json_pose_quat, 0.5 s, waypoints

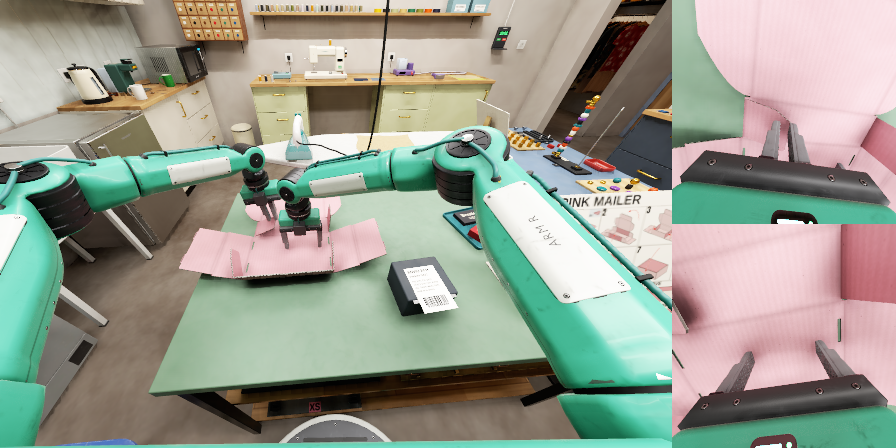R 619 97 15, 0 0 -100, 7 -100 0, 90. L 713 207 47, 1 -13 -99, 9 -99 13, 13. Base. Head -1 41. Camera 138 0 522, 75 -1 -66, -1 -100 0
{"right": {"position": [0.619, 0.097, 0.015], "rotation": [0.000, -0.999, -0.036, 0.001], "gripper": 0.090}, "left": {"position": [0.713, 0.207, 0.047], "rotation": [0.064, 0.997, 0.046, 0.000], "gripper": 0.013}, "base": [0.000, 0.000, 0.000], "head": [-0.009, 0.723]}

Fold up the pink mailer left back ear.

{"right": {"position": [0.618, 0.097, 0.005], "rotation": [0.000, -0.999, -0.037, 0.002]}, "left": {"position": [0.702, 0.218, 0.108], "rotation": [0.061, 0.994, -0.086, -0.006], "gripper": 0.045}}
